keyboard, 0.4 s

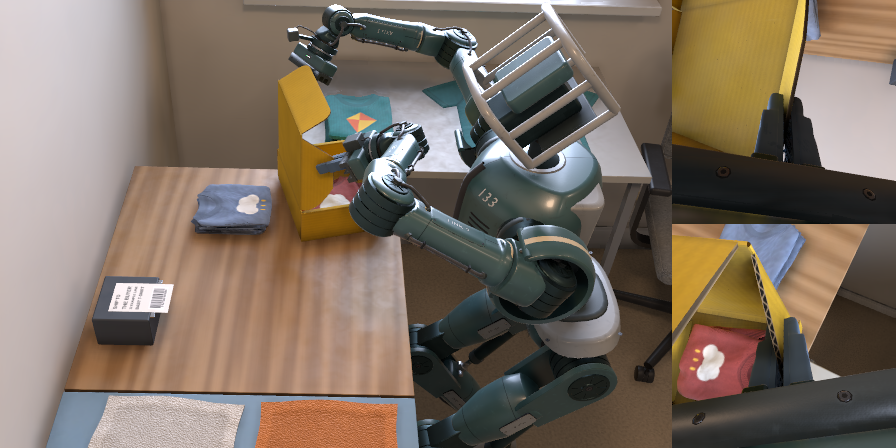R -72 1002 1581, -49 79 -37, -59 0 80, 3. L 5 998 1322, -79 53 30, -35 1 -94, 4. Base. Camera 1220, 2 66 75, 100 -3 0

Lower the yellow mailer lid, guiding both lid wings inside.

R> d10 s16 e12 L> a5 f1 s5 q8 z5
